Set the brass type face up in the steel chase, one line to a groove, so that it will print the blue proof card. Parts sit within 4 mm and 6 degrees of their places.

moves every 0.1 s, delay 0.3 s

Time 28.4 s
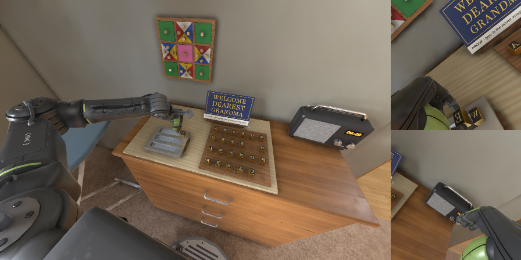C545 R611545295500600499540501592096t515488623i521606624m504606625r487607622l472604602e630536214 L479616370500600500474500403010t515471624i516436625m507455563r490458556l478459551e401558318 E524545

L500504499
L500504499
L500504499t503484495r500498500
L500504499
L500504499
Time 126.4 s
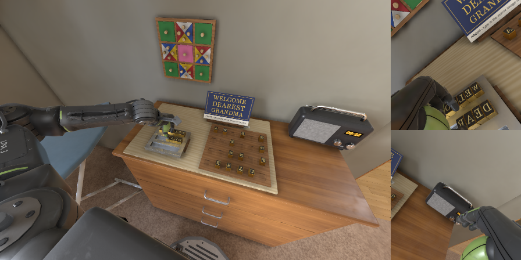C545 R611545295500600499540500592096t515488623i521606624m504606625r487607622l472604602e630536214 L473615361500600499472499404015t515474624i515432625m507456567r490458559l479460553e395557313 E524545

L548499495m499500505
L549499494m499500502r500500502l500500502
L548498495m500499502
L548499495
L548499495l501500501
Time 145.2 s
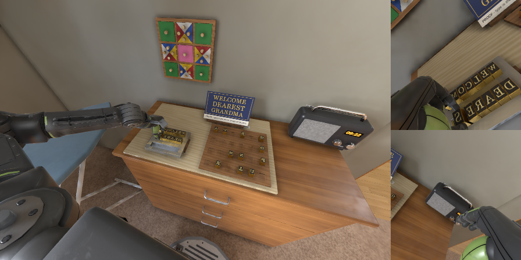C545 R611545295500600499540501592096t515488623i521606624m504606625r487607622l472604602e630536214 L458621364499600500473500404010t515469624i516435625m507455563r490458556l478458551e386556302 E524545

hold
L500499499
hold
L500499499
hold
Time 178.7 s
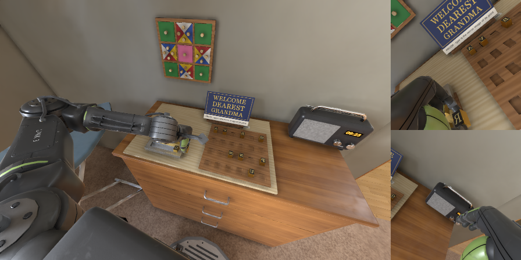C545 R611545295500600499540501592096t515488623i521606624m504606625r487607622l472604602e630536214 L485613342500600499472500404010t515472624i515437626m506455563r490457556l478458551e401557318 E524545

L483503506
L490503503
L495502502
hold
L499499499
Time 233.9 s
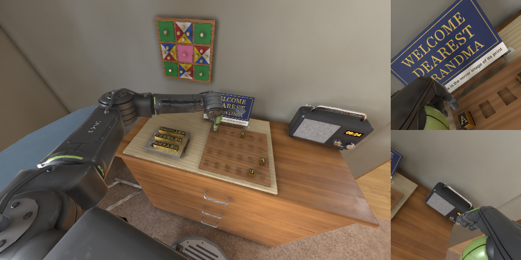C545 R611545295500600499540501592096t515488623i521606624m504606625r487607622l472604602e629536213 L525620378500600500471500404019t515477624i515429625m506457574r490460566l479461559e443562335 E524545

L499503499
hold
hold
hold
Lt501494500i500505500
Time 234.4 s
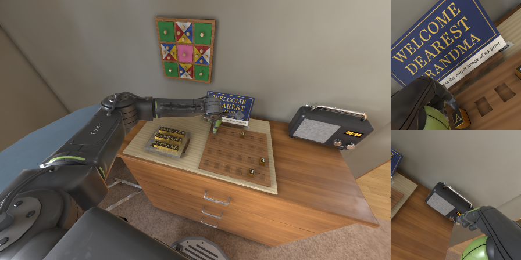C545 R611545295500600499540501592096t515488623i521606624m504606625r487607622l472604602e629536213 L525624378500600500471500404020t515478624i515429625m506457574r490460566l479461559e443564335 E524545

hold
Lt500495500i500505500
Lt500496500i500505500
Lt500496500i500501500
Lt500498499i500504499
Lt500492497i501510497m500500498r500500499l500500499
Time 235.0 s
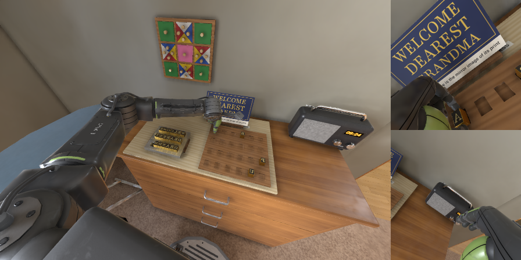C545 R611545295500600499540501592096t515488623i521606624m504606625r487607622l472604602e629536213 L525624378500600500471500404011t515472625i515434626m506457574r490460566l479461559e443564335 E524545

L499499500t501486496i502517495m500500497r500500497l501500497
Lt501484495i502518494m500500497
L499497499i503517495m500500497r500500497l501499497
L499493499t502483495m500500497r500500497
L498487499m500500497l500500498
L495480498t501484495m500500497r500500497l500500498
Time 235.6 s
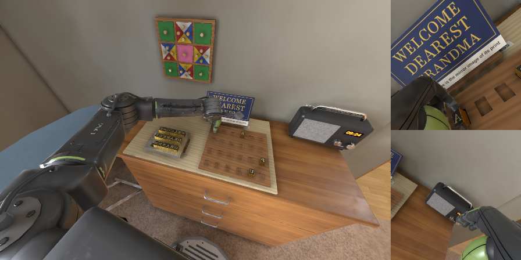C545 R611545295500600499540501592096t515488623i521606624m504606625r487607622l472604602e629536213 L525624378500600500471500404009t515471624i515436625m506457571r490460563l479461557e443564335 E524545

L490477496e492486501
L482480494m500500497r500499497l500499498
L473486492
L464492489t502484495m500500497l500499498
L457497487m500499498r499499499
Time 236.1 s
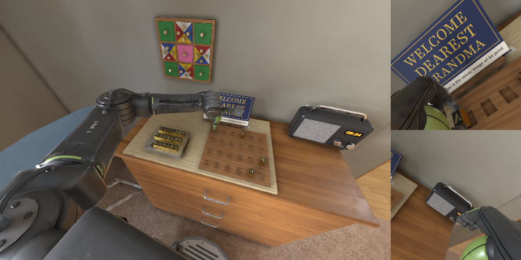C545 R611545294500600499540501592096t515488623i521606624m504606625r487607622l472604602e629536213 L522615377500600500471500404009t515470624i516436625m506456567r491460559l479460553e439558335 E524545

L452499485
L451499484
L450499484r500499499l500499500e456496478
L450499484e456495474
L450499484e456495470
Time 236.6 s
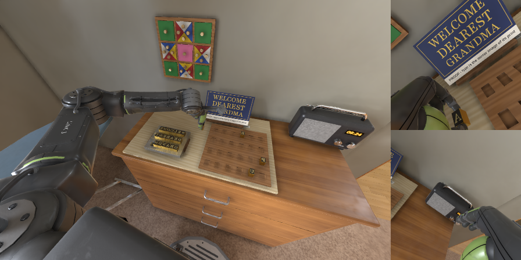C545 R611544295500600499540501592096t515488623i521606624m504606625r487607622l472604602e629535213 L501612370500600500471500404010t515470624i516436625m506456563r490458557l478459551e416557328 E524545

L450500484e459495467
L451499484
L451499484
L454500484
L459500486
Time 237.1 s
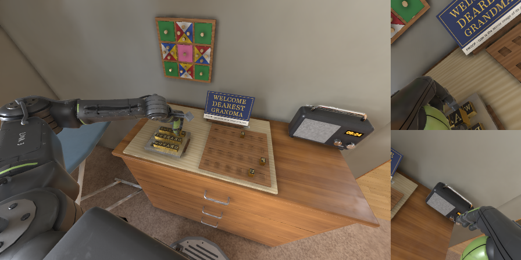C545 R611545295500600499540501592096t515488623i521606624m504606625r487607622l472604602e630536213 L475613362501600500472500404010t515470624i516436625m506455563r490458556l478458551e393555311 E524545

L468502489500500501500
L476504492
L484504494
L491503497
L496501498
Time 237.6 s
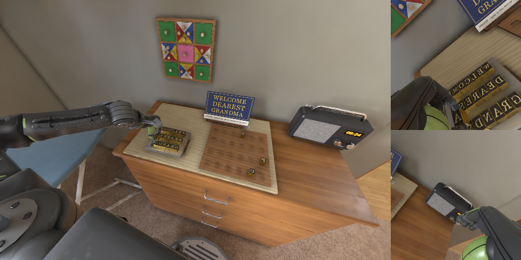C545 R611545295500600499540500592096t515488623i521606624m504606625r487607622l472604602e630536214 L454614355500600500471500404010t515470624i516436625m506455563r490458556l478458551e381554293 E524545

hold
hold
hold
hold
hold
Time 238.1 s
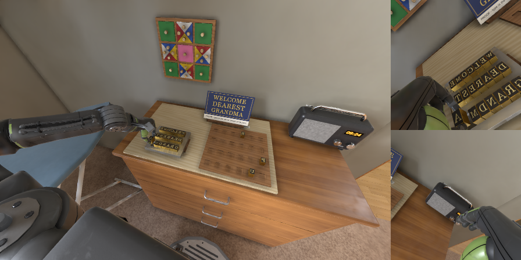C545 R611545295500600499540501592096t515488623i521606624m504606625r487607622l472604602e630536214 L450615354500600500472500404010t515470624i516436625m506455563r490458556l478458551e379553290 E524545

L501498499
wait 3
L500500500501499500500
L501501500502498501500
L501502500502498502500t503484495r500499500
L500503499
L500505499
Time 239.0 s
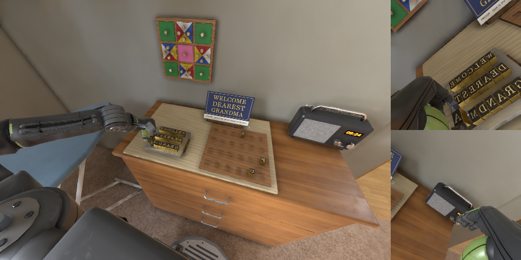C545 R611545295500600499540501592096t515488623i521606624m504606625r487607622l472604602e630536214 L451616354500600500472500404010t515470624i516436625m506455563r490458556l478458551e380553291 E524545

L500505499
L500505499
L500504499
L500504499
L500504499
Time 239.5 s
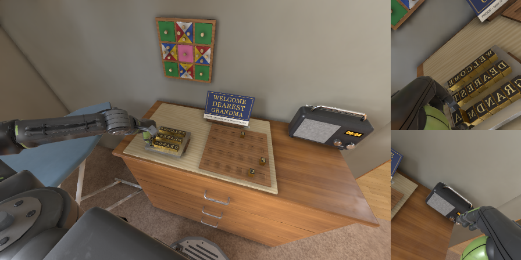C545 R611545295500600499540501592096t515488623i521606624m504606625r487607622l472604602e630536214 L451618354498600502474501404010t516470624i516436625m506455563r490457556l478458551e380554292 E524545

L500504499
L500503499
L500502500
L500501500
L500500499
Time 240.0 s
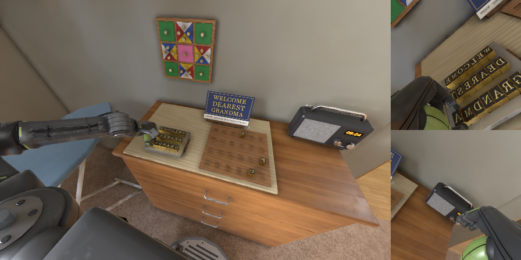C545 R611545295500600499540501592096t515488623i521606624m504606625r487607622l472604602e630536214 L451621354498600502474501404010t516470624i516436625m506455563r490457556l478458551e381554293 E524545

L500500499
hold
hold
Lt501487497i502513496
Lt500495499i500505499
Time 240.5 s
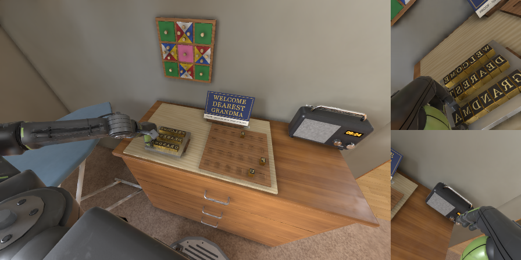C545 R611545295500600499540501592096t515488623i521606624m504606625r487607622l472604602e630536214 L451622354498600502474501404010t516470624i516436625m506455563r490457556l478458551e381554293 E524545

Lt500501500i500499500
Lt500503500i500497500
Lt500503500i500497500
Li500498500
Lm500501503r500501502l500501501
L500497499m500500506r500500504l501502505
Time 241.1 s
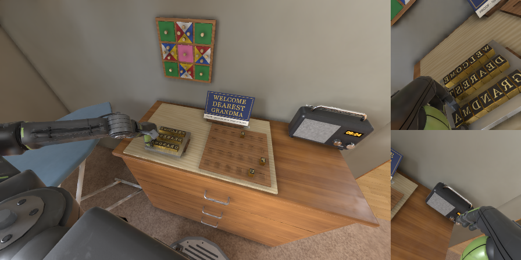C545 R611545295500600499540501592096t515488623i521606624m504606625r487607622l472604602e630536214 L451622354498600502474501404014t516473624i516433626m506455563r490457556l478458551e381554293 E524545

L500492499t499501500i499499500m500501507r500501504l500501503
L499486499m500500506l501502503
L498476499m500500502r500503504l501502503
L496468498m500500502r500502504
L490461496m500500502r500501504l500500502
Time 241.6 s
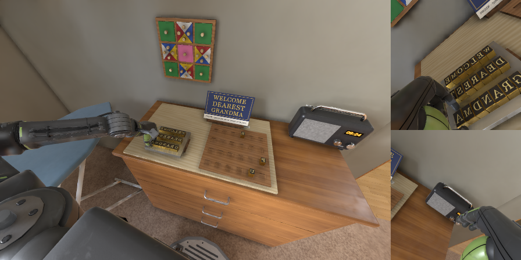C545 R611545295500600499540501592096t515488623i521606624m504606625r487607622l472604602e630536214 L451619354498600502474501404016t516475624i515431626m507457571r490458560l478460555e380554292 E524545

L483458494499500500500
L477459493m500500502r500500502l500500501
L475464493l500500501e491501475
L478474494l500500501e493502480
L483484495e495503484
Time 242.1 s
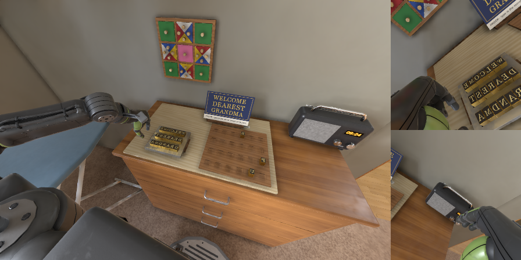C545 R611545295500600499540501592096t515488623i521606624m504606625r487607622l472604602e630536214 L444600352498600501474501403016t515475624i515430626m507457573r490460565l479461558e376552283 E524545

L491492497
L497498499
hold
hold
hold
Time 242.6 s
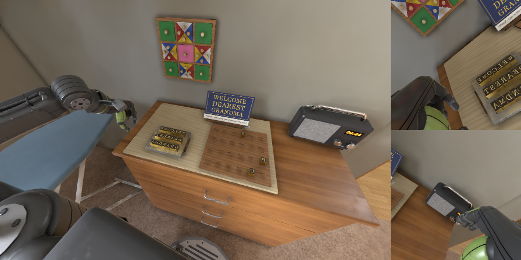C545 R611545295500600499540500592096t515488623i521606624m504606625r487607622l472604602e630536214 L437592350498600501474501403016t515475624i515430626m507457574r490460566l478461559e374552276 E524545

L500499499
hold
hold
hold
hold
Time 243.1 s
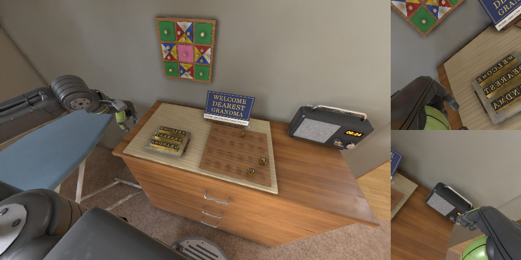C545 R611545295500600499540500592096t515488623i521606624m504606625r487607622l472604602e630536214 L437592350498600501474501403016t515475624i515430626m507457574r490460566l478461559e374552276 E524545

hold
hold
hold
hold
hold
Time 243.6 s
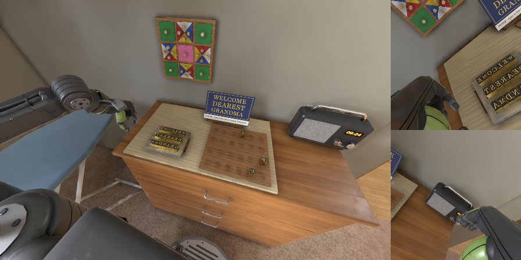C545 R611545295500600499540500592096t515488623i521606624m504606625r487607622l472604602e630536214 L437592350498600501474501403016t515475624i515430626m507457574r490460566l478461559e374552276 E524545

done
